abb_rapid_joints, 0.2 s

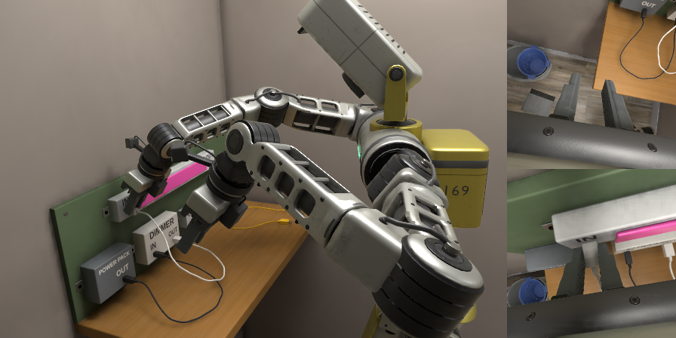R joints 106 -11 -115 46 -93 69 74, 637 35 221, 55 -14 -82, -24 -97 0, 18. L joints 126 91 -100 132 -89 79 29, 387 317 291, 56 -14 -81, -24 -97 0, 28. Torso joints 448. Base. Camera 147 926 614, 20 -93 -31, -98 -19 -5
T_ROB_R: MoveAbsJ [105.8,-10.9,-115.1,46.0,-92.6,69.4,73.5], vmax, fine, tool0;
T_ROB_R: g_MoveTo 17.7;
T_ROB_L: MoveAbsJ [125.8,90.7,-99.7,131.7,-89.5,78.5,28.9], vmax, fine, tool0;
T_ROB_L: g_MoveTo 27.8;
Set_torso [448.1];
Set_base [0.0,0.0,0.0];

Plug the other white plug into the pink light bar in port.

T_ROB_R: MoveAbsJ [105.1,-11.3,-115.4,43.9,-93.2,68.4,72.4], vmax, fine, tool0;
T_ROB_R: g_MoveTo 0.0;
T_ROB_L: MoveAbsJ [125.6,90.3,-99.9,131.3,-89.6,78.3,28.9], vmax, fine, tool0;
Set_base [0.1,0.0,0.0];
